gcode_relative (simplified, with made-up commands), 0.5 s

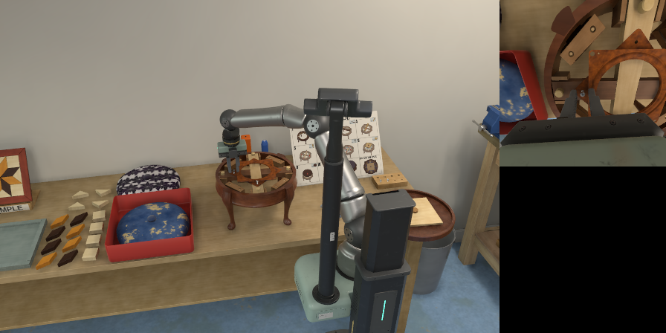R 491 373 213, 0 0 -100, -1 -100 0, 21. Base. Camera -1094 515 1224, 84 -11 -53, -16 -99 -5

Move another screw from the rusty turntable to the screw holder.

G91 G1 X-0.1 Y-0.3 Z-0.1 A0.0 B0.0 C0.3 S0.0
